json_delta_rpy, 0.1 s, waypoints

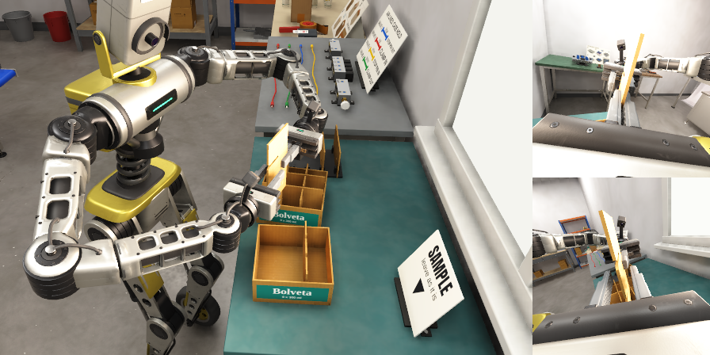R 420 -28 300, 0 100 0, 100 0 0, 32. L 420 24 301, 0 -100 0, -100 0 0, 3. Base. Camera 745 -724 875, -35 71 -61, 90 44 1

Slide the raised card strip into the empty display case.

{"right": {"position": {"x": -0.2, "y": 4.0, "z": -0.1}, "rotation": {"roll": -0.6, "pitch": -0.1, "yaw": 0.2}}, "left": {"position": {"x": -0.1, "y": -0.1, "z": 0.1}, "rotation": {"roll": 0.5, "pitch": 0.1, "yaw": 0.4}, "grip": 0.00}, "base": {"forward": -0.1, "left": 0.0, "turn_left": 0.0}}
